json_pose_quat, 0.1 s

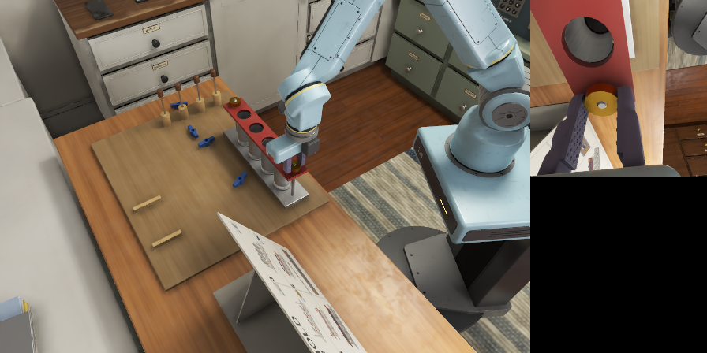R 528 59 997, 0 0 -100, -86 -50 0, 28. Camera 640 693 1703, -4 -64 -76, -100 7 -2
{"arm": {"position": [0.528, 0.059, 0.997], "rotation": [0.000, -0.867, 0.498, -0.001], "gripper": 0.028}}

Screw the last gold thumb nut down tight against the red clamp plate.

{"arm": {"position": [0.527, 0.065, 0.997], "rotation": [0.000, -0.730, 0.683, -0.001], "gripper": 0.018}}
